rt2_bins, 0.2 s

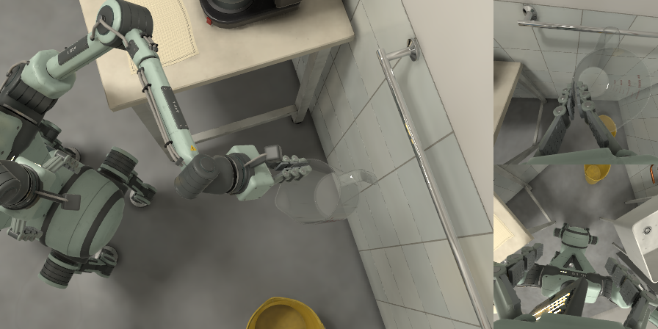R 332 34 343, 0 0 -100, 0 -100 0, 116. L 690 295 300, 56 50 -66, 79 -57 24, 4. Camera 686 88 1286, -9 17 -98, 89 46 0

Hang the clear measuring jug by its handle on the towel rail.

0 128 128 128 128 128 128 0 158 126 138 146 117 133 255
